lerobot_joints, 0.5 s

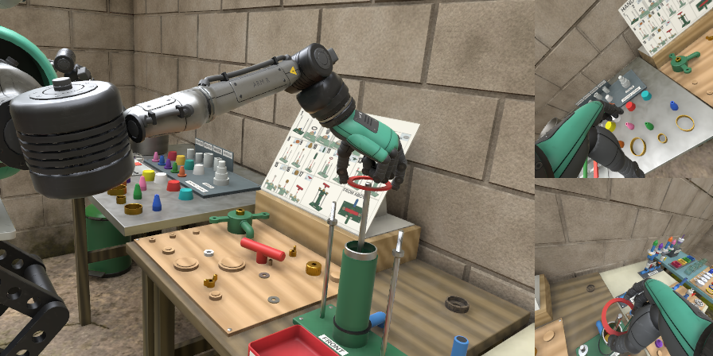R joints 58 86 -41 101 62 -68 76, 541 -488 304, 32 24 -92, 62 -78 2, 45, tips 15 5 124, 15 87 125, 7 43 69, -10 41 61, -22 40 55. L joints -10 55 34 138 59 -90 23, 384 349 242, 0 0 -100, -100 0 0, 96, tips 15 12 123, 21 -106 124, 4 -106 125, -12 -107 122, -28 -104 102. Torso joints 263. Camera -24 -956 501, 58 77 -27, 81 -59 6
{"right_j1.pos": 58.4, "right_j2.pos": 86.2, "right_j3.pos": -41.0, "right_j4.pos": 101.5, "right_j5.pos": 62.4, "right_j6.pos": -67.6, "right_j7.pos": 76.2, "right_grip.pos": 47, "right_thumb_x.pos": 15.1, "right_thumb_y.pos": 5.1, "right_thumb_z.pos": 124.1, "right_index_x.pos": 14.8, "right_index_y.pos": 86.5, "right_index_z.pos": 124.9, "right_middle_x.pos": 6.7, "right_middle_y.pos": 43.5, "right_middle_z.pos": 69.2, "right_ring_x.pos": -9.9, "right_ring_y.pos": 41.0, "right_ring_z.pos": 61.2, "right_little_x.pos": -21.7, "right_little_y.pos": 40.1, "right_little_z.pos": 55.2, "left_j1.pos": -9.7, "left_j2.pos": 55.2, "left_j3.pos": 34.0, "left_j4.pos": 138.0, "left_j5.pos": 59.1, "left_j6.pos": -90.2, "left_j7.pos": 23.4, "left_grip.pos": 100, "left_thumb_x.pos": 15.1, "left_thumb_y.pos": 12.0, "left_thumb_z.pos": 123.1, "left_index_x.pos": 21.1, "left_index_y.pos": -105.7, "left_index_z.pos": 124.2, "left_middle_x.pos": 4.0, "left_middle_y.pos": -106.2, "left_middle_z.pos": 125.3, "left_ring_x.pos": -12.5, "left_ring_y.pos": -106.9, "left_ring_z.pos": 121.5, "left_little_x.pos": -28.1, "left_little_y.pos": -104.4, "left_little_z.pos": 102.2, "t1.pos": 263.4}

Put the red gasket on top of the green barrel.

{"right_j1.pos": 52.2, "right_j2.pos": 87.7, "right_j3.pos": -45.1, "right_j4.pos": 102.5, "right_j5.pos": 58.5, "right_j6.pos": -58.5, "right_j7.pos": 81.7, "right_grip.pos": 32, "right_thumb_x.pos": 15.2, "right_thumb_y.pos": 10.3, "right_thumb_z.pos": 124.1, "right_index_x.pos": 15.1, "right_index_y.pos": 80.7, "right_index_z.pos": 125.0, "right_middle_x.pos": 6.7, "right_middle_y.pos": 43.5, "right_middle_z.pos": 69.1, "right_ring_x.pos": -10.0, "right_ring_y.pos": 41.0, "right_ring_z.pos": 61.0, "right_little_x.pos": -21.5, "right_little_y.pos": 40.2, "right_little_z.pos": 55.1, "left_j1.pos": -9.7, "left_j2.pos": 55.2, "left_j3.pos": 34.0, "left_j4.pos": 138.0, "left_j5.pos": 59.1, "left_j6.pos": -90.2, "left_j7.pos": 23.4, "left_grip.pos": 100, "left_thumb_x.pos": 15.1, "left_thumb_y.pos": 12.0, "left_thumb_z.pos": 123.1, "left_index_x.pos": 21.1, "left_index_y.pos": -105.7, "left_index_z.pos": 124.2, "left_middle_x.pos": 4.0, "left_middle_y.pos": -106.2, "left_middle_z.pos": 125.3, "left_ring_x.pos": -12.5, "left_ring_y.pos": -106.9, "left_ring_z.pos": 121.5, "left_little_x.pos": -28.1, "left_little_y.pos": -104.4, "left_little_z.pos": 102.2, "t1.pos": 263.4}
